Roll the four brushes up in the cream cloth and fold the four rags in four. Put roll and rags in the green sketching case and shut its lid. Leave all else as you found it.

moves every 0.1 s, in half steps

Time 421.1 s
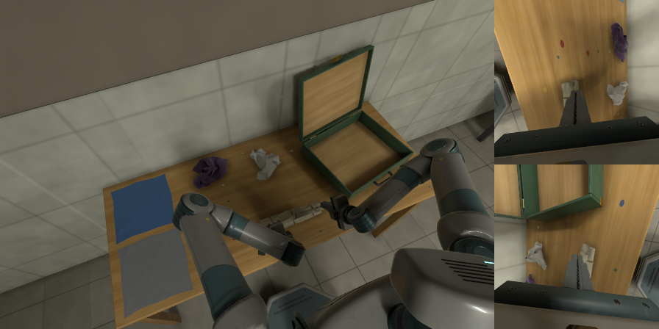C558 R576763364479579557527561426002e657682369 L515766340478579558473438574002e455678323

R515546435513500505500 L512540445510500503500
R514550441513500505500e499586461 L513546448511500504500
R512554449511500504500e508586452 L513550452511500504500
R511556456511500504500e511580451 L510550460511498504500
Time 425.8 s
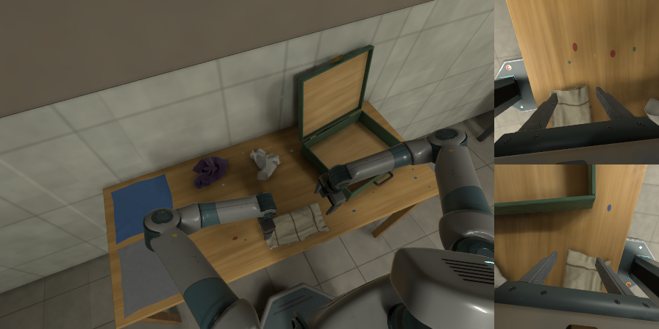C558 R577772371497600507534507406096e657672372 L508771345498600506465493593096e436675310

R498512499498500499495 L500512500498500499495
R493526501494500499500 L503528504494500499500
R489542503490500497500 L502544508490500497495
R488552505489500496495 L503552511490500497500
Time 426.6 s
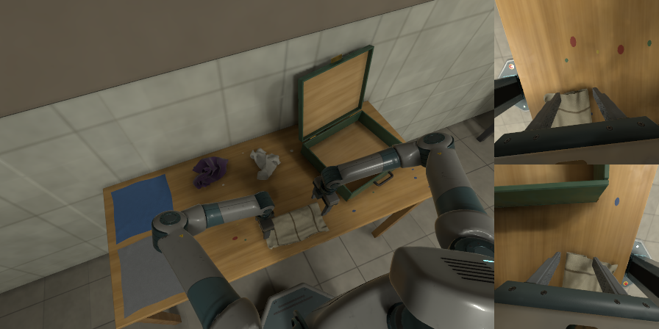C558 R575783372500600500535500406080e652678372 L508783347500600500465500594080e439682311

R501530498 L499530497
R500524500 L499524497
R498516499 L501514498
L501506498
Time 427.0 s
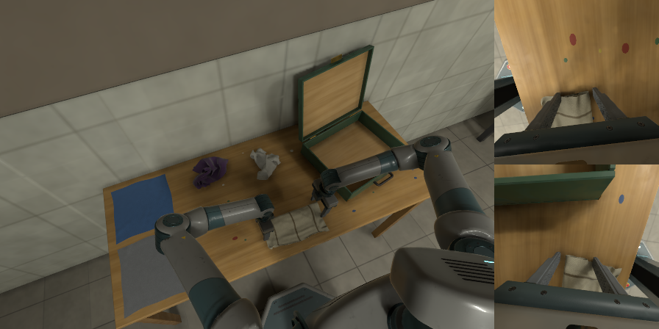C558 R575788372500600500535501406080e651681372 L508788347500600500465500594080e440685310

R499500497
hold
hold
R499498497500500500497 L499498497500500500497
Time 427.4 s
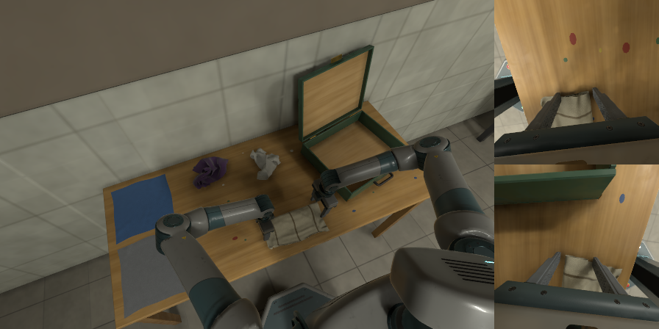C558 R575788372500600501535501406080e651681372 L508788347500600500465500594078e440685310

hold
R499498497500500500497 L499498497500500500497
hold
hold
hold
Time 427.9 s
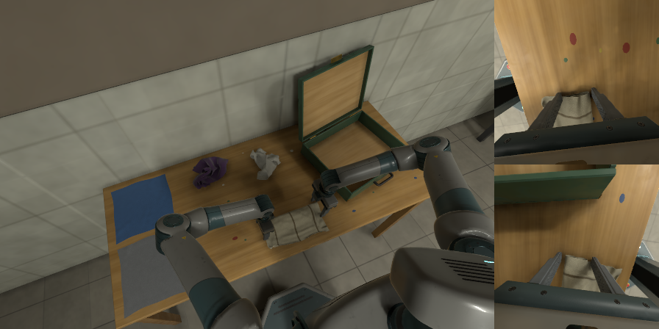C558 R575788372500600500535501406074e651681372 L508788347500600500465500594074e440685310

R499498497500500500497 L500498500500500500497
R499498497500500500497 L500500500500500500497
R498498499500500500497 L501500498500500500497
hold
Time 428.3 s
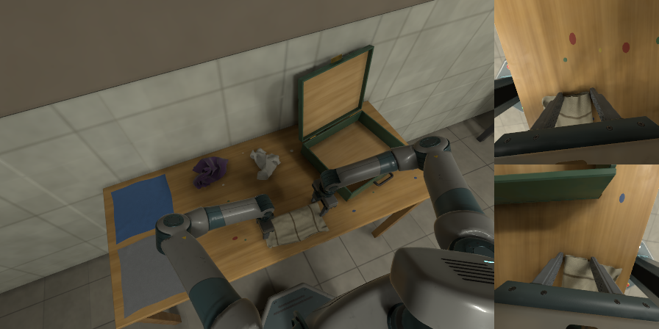C558 R575788372500600500535500406068e651681372 L508788347500600500465500594068e440686310

R499498497500500500497 L499498497500500500497
R499498497
R499498497500500500497 L499498497500500500497
hold
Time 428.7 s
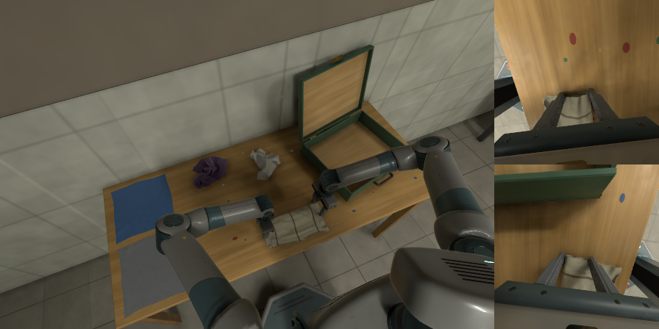C558 R575788372500600500535500406062e651681372 L508788347500600500465500594062e440686310

R499498497500500500497 L501498498500500500497
hold
R499498497500500500497 L501498498500500500497
hold
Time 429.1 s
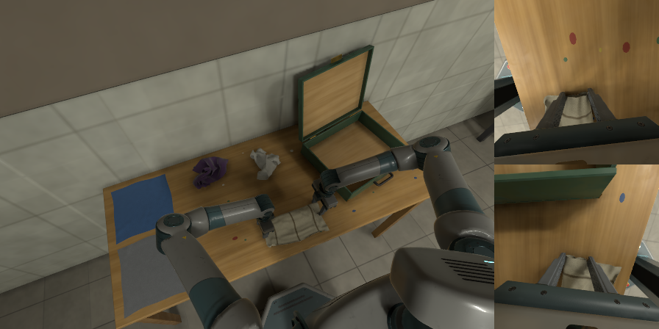C558 R575788372499600500535500406056e651682372 L508788347500600500465500594056e440686310

R499498497500500500497 L499498497500500500497
hold
R499498497500500500497 L499498497500500500497
hold
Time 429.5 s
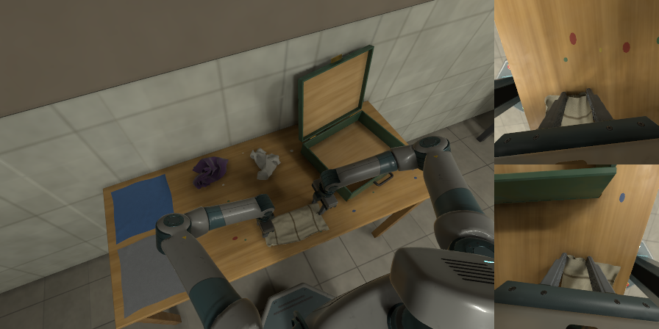C558 R575788372499600500535500406050e650682372 L508788347500600499465501594050e440686310

R499498497500500500497 L500498500502500501497
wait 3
R500498500
hold
hold
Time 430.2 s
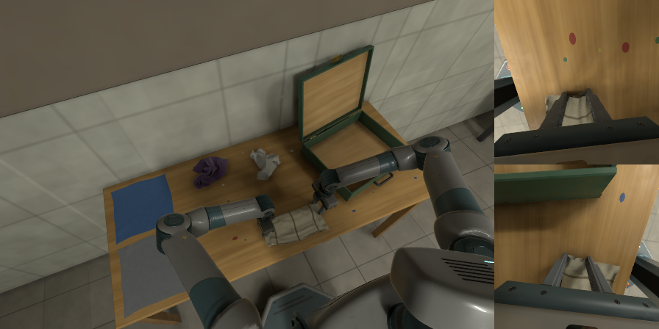C558 R575788372499600500535500406047e650682372 L508788347500600500465500594047e441685310

hold
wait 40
R499498497501500498497 L499500497500500500497
L499500497500500500497
R499498497502500501497 L499500497500500500497
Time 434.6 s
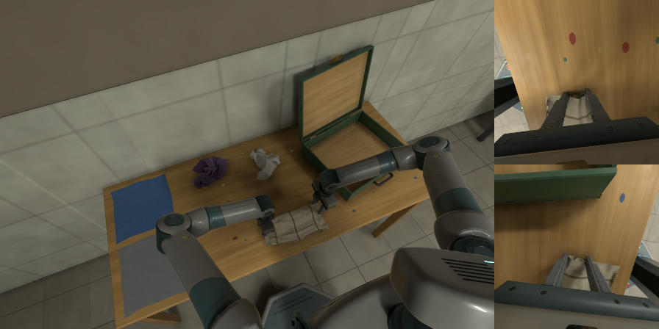C558 R575788372500600500535500406044e650682372 L508788347500600500465500594044e441686310

L501498498
R499498497500500500497 L501498498500500500497
hold
hold
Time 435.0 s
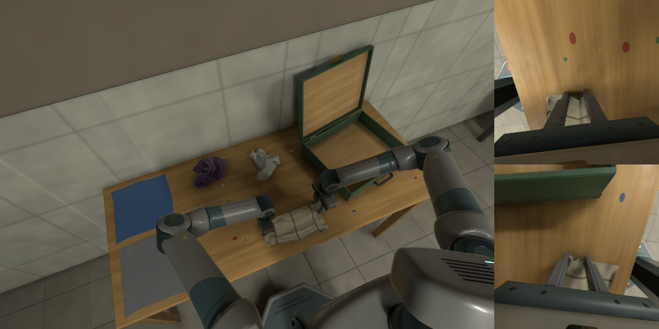C558 R575788372500600500535500406039e650682372 L509788347500600500465500594038e441686310

hold
hold
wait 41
R501498498500500500497 L499498497500500500497
R499498497 L499498497500500500497e501496503
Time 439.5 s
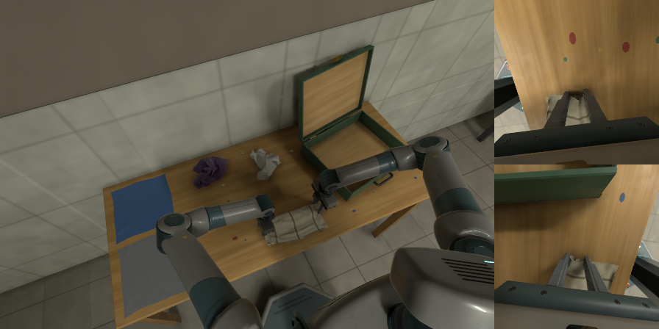C558 R575788372500600500535500406036e650682372 L509788347500600500465500594035e441686310

R499498497500500500497 L499498497500500500497e501496503
L501498498501500498497e501496503
R499498497502500501497 L501498498500500500497
Re495494504 L499498497500500500497
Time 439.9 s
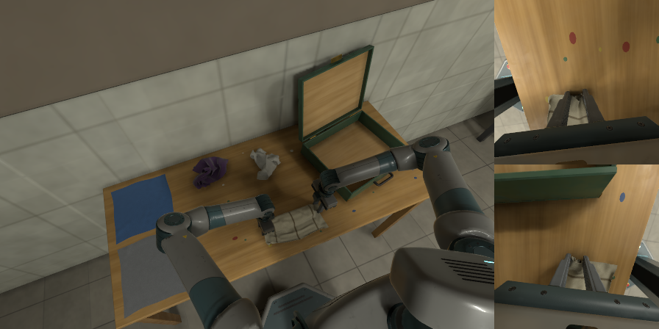C558 R574788372500600500535500406031e650682372 L509788347500600500465500594029e441685311

hold
hold
hold
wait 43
R499498497500500500497 L501500498500500500497
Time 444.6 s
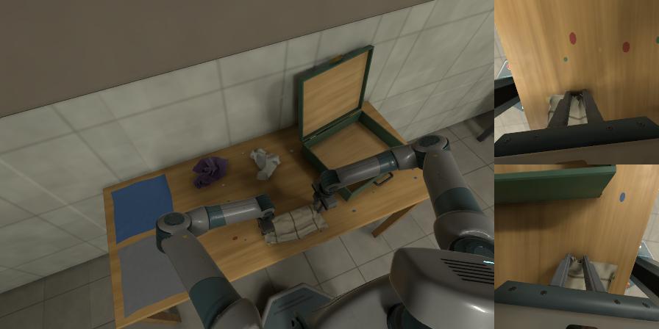C558 R575788372499600501535501406031e650681372 L509788347500600500465500594029e441685311

L503500499500500500497
R496498498500500500497 L504500500500500500497
R496498498500500500497 L504498500
L503498499500500500497
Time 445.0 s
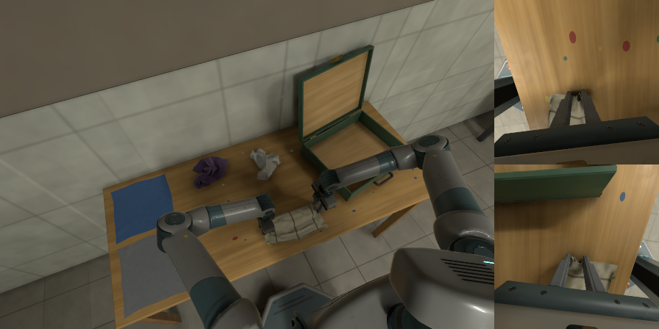C558 R574788372499600500535501406031e650681372 L509788347500600499465500594023e441685311

hold
R499498497500500500497 L500498500502500501497
hold
R499498497500500500497 L501498498500500500497
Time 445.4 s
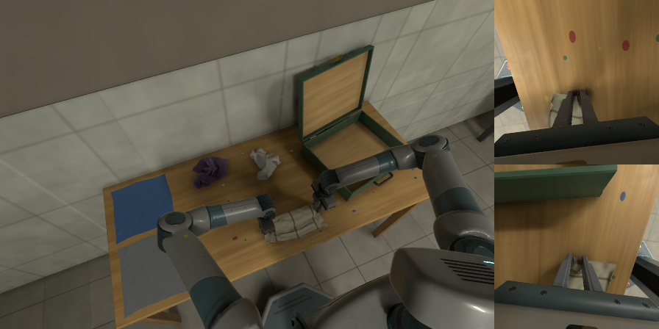C558 R574788372499600500535501406025e650681372 L509788348500600500465500594018e441685311

hold
R499498497500500500497 L499500497501500498497
hold
R499498497500500500497 L499500497500500500497
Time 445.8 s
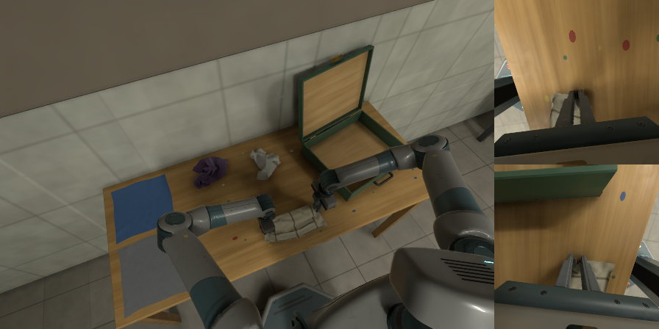C558 R574788372499600500535500406019e650681372 L509788347500600500465500594012e441685311

hold
R499498497501500498497 L501498498500500500497
hold
R499498497500500500497 L498498499500500500504
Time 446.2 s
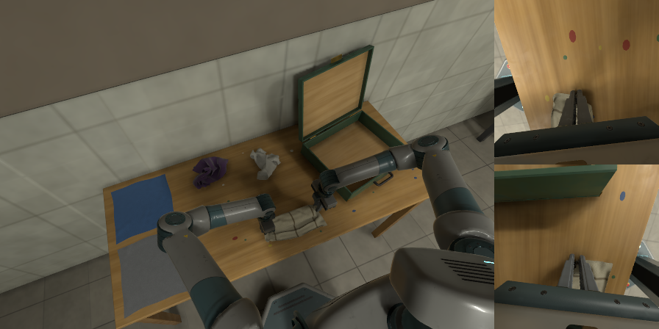C558 R574788372500600500535500406013e649681372 L510788347500600500465500594004e441685311

hold
R501498498500500500497
hold
R501498498500500500497 L501498498502500501497
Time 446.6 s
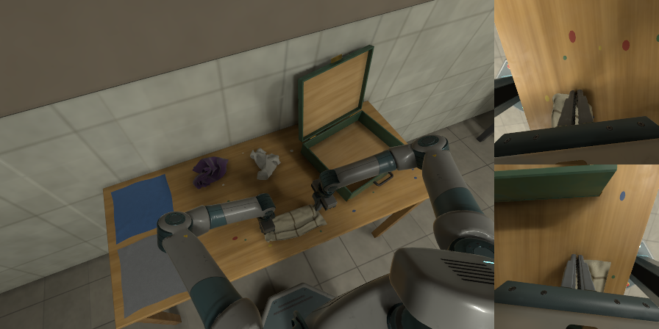C558 R574788372500600500535500406005e649681372 L509788348500600499465501594007e441685311

hold
hold
hold
L499500497
R498498499501500498506 L499500497500500500506
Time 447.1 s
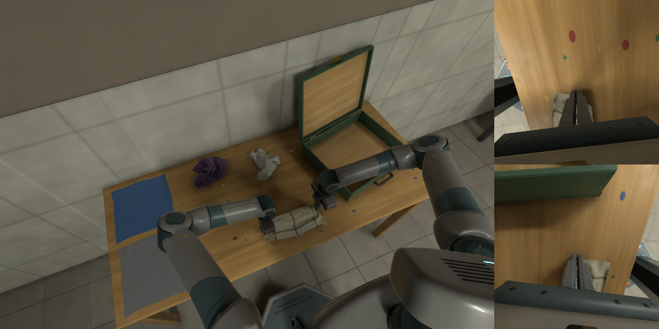C558 R574788372499600500535500406004e649681372 L510788348500600500465500594004e441685311

hold
R499496497 L499496497
R499492497 L499492497
R499486497 L501486498
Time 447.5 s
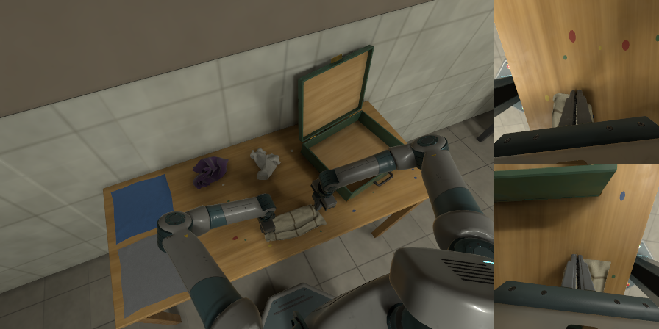C558 R574788372500600500535500406004e649681373 L509788348500600500465500594004e441685311

R499478497 L501480498
R499474497 L503474499
R497472496 L503472499
R497468496496500500500 L503468499495500497500
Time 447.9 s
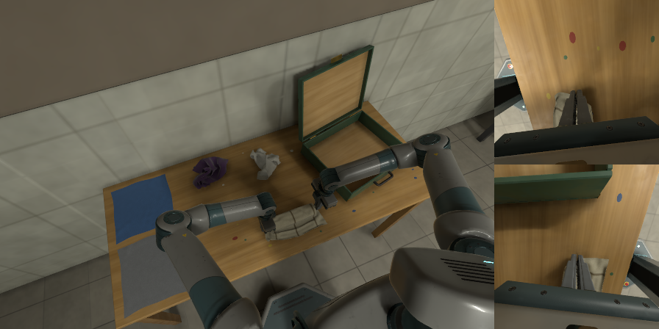C558 R574785372500600500535500406004e650679373 L510784348500600500465500594004e441683312

R497464496489500496500 L502464496487500495500
R499458497481500494500 L501458498482500492500
R497454496475500491500 L499454497475498491500
R497450496472500489500 L502452496472498489500
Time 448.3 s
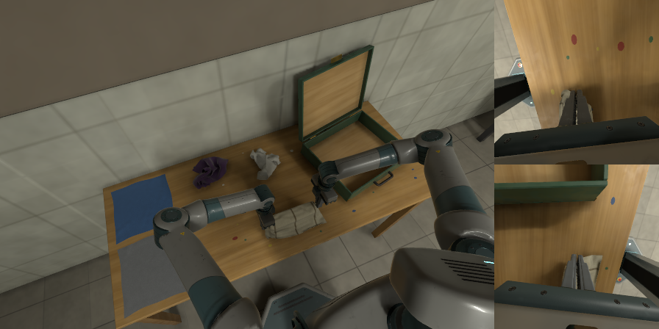C558 R574778372503600492534491406004e649675374 L510778348503600491465509593004e440680313

R498450495470500488500 L502452496469500490500
R500452496472500489500 L502452496472500489500
R500458496475500491500 L502458496475500491500
R497468496481500494500 L502468496483500493500e509488509
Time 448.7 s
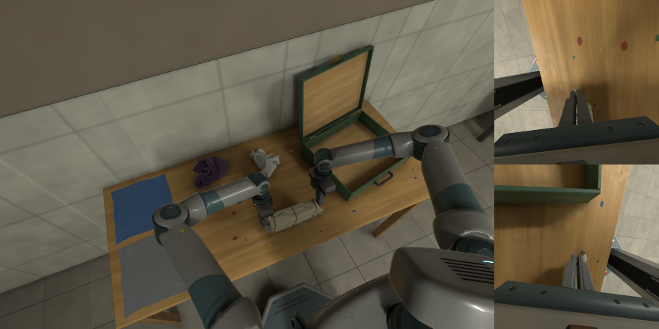C558 R574771371509597476533474409004e645672376 L510771348509596475466526590004e441677314

R499480497 L502480496
hold
L500496496498500499500
R499496497
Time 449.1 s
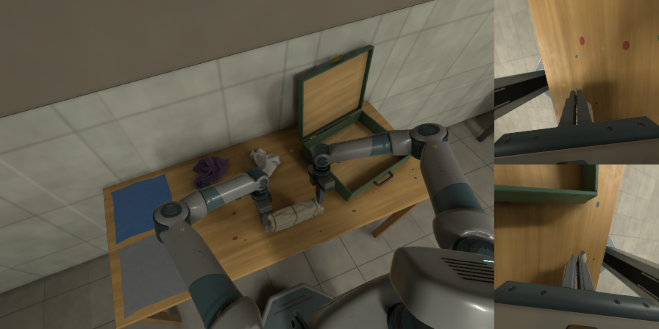C558 R573769371510595471533469411004e644671376 L511768347511595471467531589004e442676315

hold
hold
hold
hold
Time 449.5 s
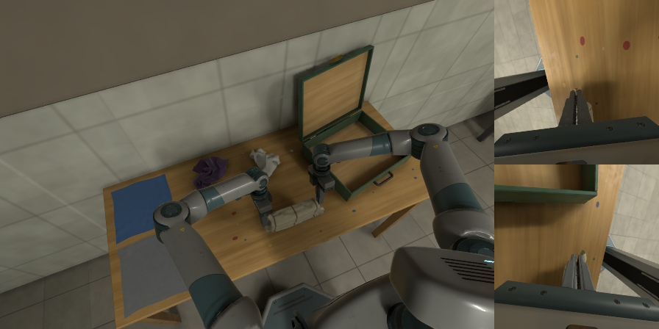C558 R573769371510595471533469411004e644671377 L511768347511595471467531589004e442676315

hold
hold
hold
hold
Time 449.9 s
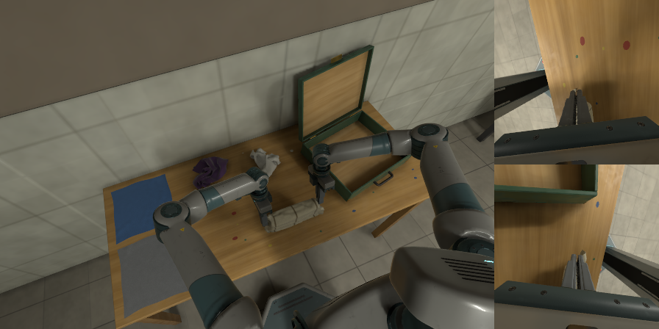C558 R573769371510595471533469411004e644671377 L511769347511595471467531589004e442676315

hold
hold
hold
R498504504498500499500 L497504505498500499500
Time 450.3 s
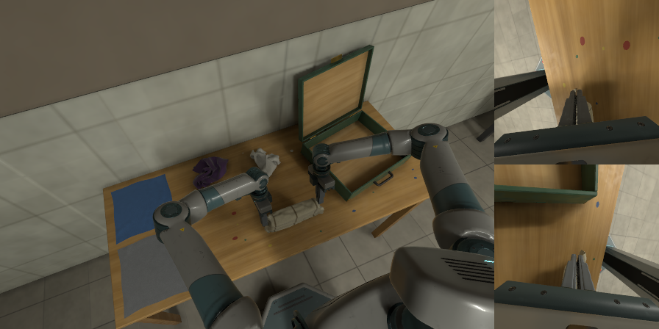C558 R573769371510595471533469411004e644671377 L511769347511595471467531589004e442676315

R494510511495500497500 L493510512495500497500
R491518520492500498500 L491518520492500498500
R489524524490500497500 L490524522490500497500
R496528511490500497500 L497528510490500497500
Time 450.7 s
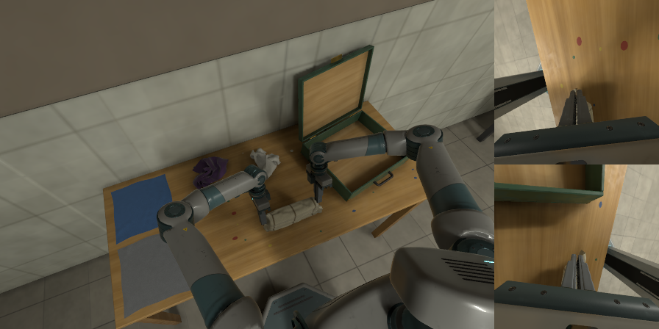C558 R572771374512594467532465412004e640673377 L509771350512594467467535588004e444678316

R503528490493500496500 L503528490493500496500
R510528469495500497500 L509528471495500497500
R513526459496500498500e499514497 L513526459496500498500
R516526454 L514526453
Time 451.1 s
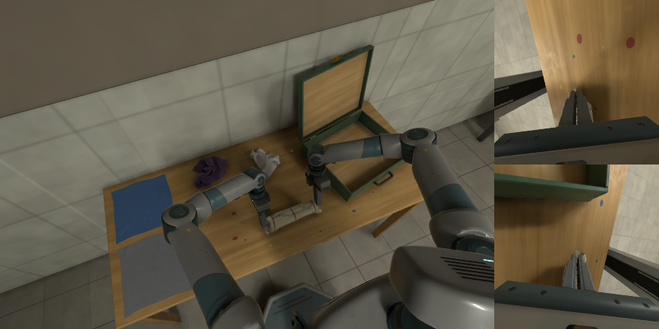C558 R573776371513592464532461413004e639677376 L510776348514592463468539586004e446682316

R515524451 L515526451
R517524452500500500500 L517524452500500500500e496514491
R515524451502500501500 L517522452502500501500
R517522452505500503500 L517520452505500503500
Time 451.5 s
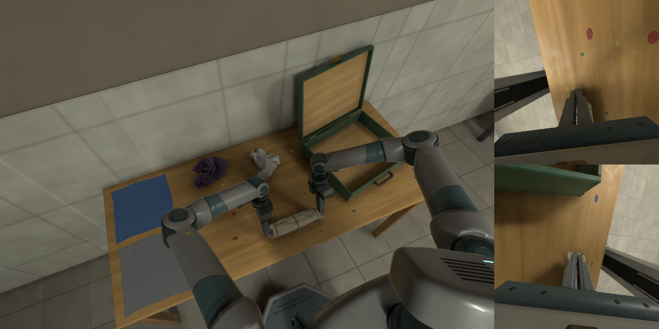C558 R576781364513592464532461413004e641679375 L513781340513592463468539586004e444685314

R517520452507500504500 L516520454508500502500
R515518456511500504500 L515520456511500504500
R513518459515500506500 L513518459516500504500
R512516466519500506500 L511516463519500506500
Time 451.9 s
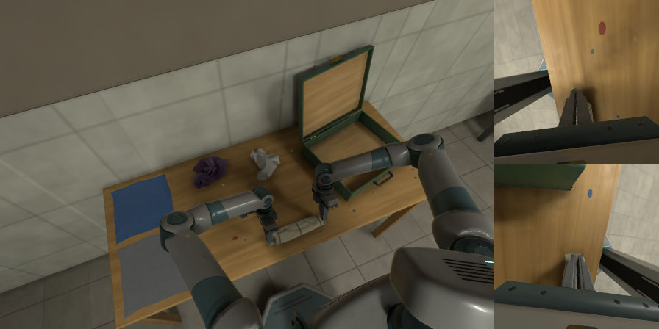C558 R579785357511595469533467411004e646681373 L516784333511594469467533588004e443686312

R513514468521500507500 L508514468521500507500
R510512474521500507500 L507512474521500507500
R506508481520500509500 L506510481519500506500
R502506488517500507500 L503506486518500505500
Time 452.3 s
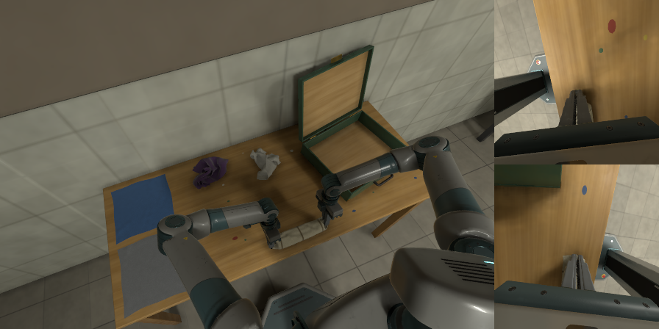C558 R581787353507598481534480408004e651682372 L517787329507598480466521592004e441687310

R500504491513500505500 L503504490513500505500e500500500
L501502494510500503500e503496504
hold
R499498497502500501500
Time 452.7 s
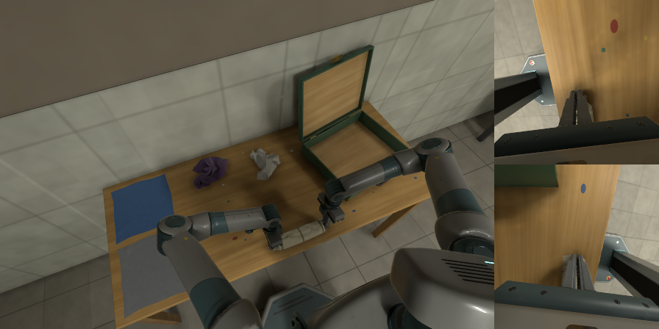C558 R581788352505599487534486407004e652682371 L517787328505599487465514593004e441687310

hold
hold
hold
hold
R501498498502500501510 L499498497502500501510
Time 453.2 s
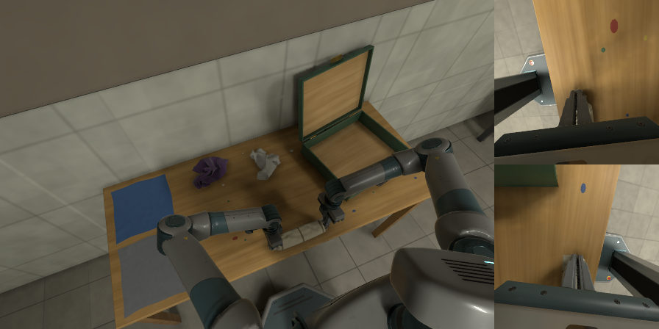C558 R581788352504599487534486407004e653683371 L518787328505599487465514593004e441687310

R501498498504500500520 L498498499504500502520
R501496498506500501500 L497498496505500503500
R503496499508500502508 L497496496505500503508
R511494501 L489494494505500503500
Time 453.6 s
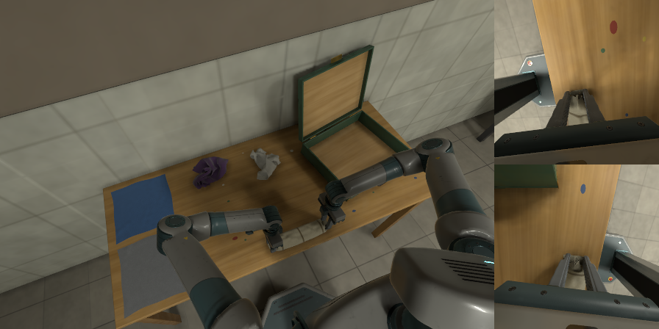C558 R581787352504599490534489407032e653683370 L517787328504599489465512593032e441687310

R517494502505500503508 L482494492505500503508
R522494505505500503500e521488495 L476494489506500501500
R522494505506500501500 L476496489506500501500
R516496504 L482496490
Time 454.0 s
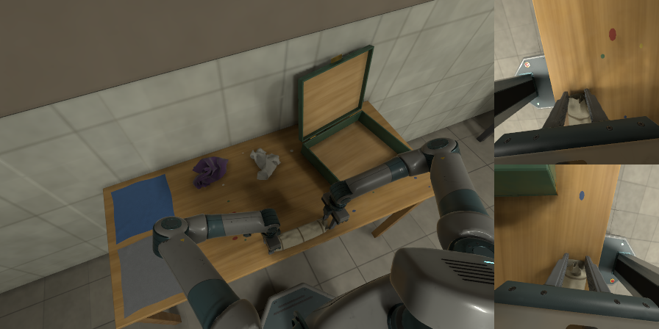C558 R584787353502600493534492406040e657681369 L514786327503600492465508593040e438686308

hold
R503498499
hold
hold
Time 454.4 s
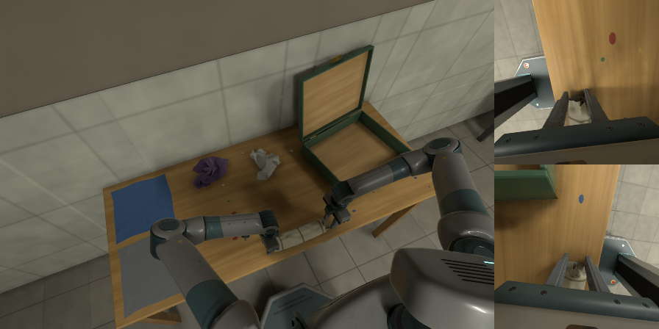C558 R585787353503600494534493406040e658681369 L513786326503600493465507593040e437686307

R503486499502500501500 L496486498502500501500
R505470503505500503500 L493472496505500503500
R509450505507500504500 L487452495507500504500
R513440505510500503500 L484440496510500503500
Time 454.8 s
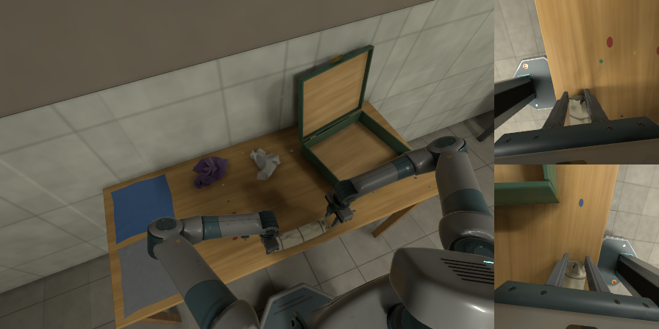C558 R586782354501600496534496406040e661679369 L512781326501600496465504594040e435684307

R511440504508500502500 L483440498510500503500
R509450505508500502500 L486450497
R505468503 L490466497504500502500
hold
